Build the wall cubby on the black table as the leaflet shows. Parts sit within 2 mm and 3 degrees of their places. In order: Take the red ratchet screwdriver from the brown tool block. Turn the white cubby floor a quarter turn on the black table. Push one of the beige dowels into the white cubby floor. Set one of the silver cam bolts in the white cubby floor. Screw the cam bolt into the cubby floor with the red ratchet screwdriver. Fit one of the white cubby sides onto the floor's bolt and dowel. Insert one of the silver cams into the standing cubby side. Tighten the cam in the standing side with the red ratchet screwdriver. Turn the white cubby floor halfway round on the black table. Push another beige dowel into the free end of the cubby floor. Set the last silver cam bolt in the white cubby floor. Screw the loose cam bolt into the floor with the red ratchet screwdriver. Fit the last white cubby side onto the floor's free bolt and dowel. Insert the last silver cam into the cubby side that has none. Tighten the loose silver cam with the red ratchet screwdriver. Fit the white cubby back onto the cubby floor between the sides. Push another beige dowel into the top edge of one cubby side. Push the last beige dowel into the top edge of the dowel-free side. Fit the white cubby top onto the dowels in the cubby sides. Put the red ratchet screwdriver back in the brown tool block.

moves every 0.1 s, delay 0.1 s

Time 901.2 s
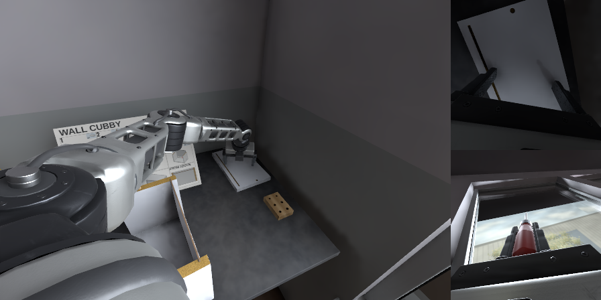C536 R594549221537410476513530406027e537613174 L514635406503594533600500490109e465558341 E546535

L478517466497513500500
L477517464497513501500
L479517463497512501500
L482517462497510501500
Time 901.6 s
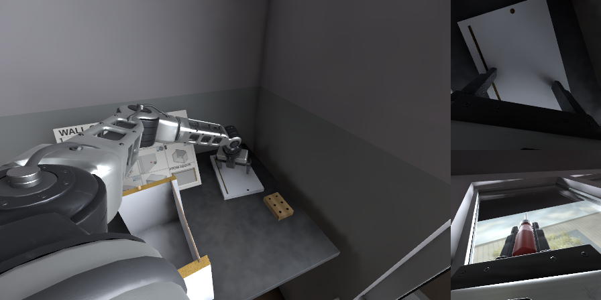C536 R594549221537410476514530406027e537612174 L508635396508594533597500475109e450554341 E546535

L488517461496506501500
L494517460496503501500
L497517458
L497517457496501501500
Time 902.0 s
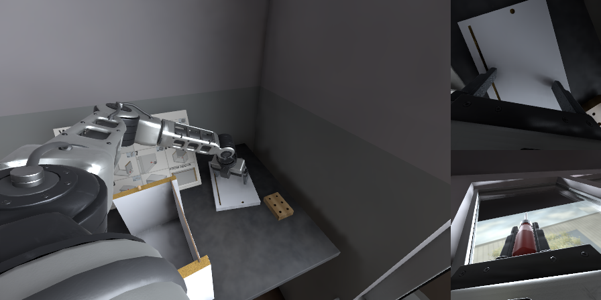C536 R594549221537410476513530406027e537613174 L505635380512594532594500466109e439553338 E546535

L498517458
L499517458
L500517458
L501517458
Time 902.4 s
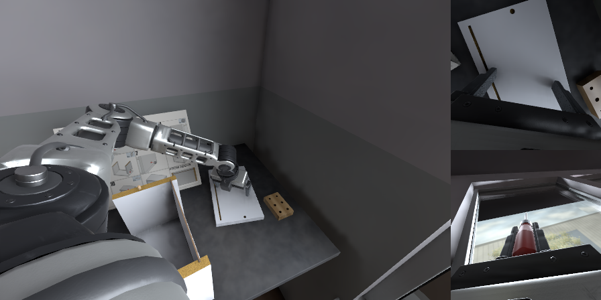C536 R594549221537410476513530406027e537613174 L506635366512594532594500465109e436552337 E546535

L502517458e506506501
L503517458496500501500e509506502
L503517458
L503517458
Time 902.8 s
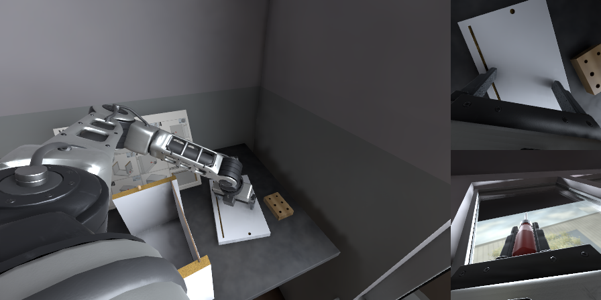C536 R594549221537410476513530406027e537613174 L509635351512594533594500466109e437553337 E546535

L503517458
L504517458496502502500
L504517458
L504517459496502502500
